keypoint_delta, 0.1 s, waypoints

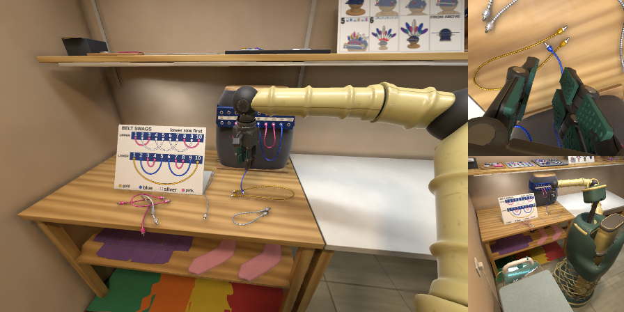R 47 310 543, 4 99 16, -71 -8 70, 30. Head -9 28. Camera 1290, 0 47 88, 100 0 0

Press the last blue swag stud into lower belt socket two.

R496576530514496469486509413 E503503
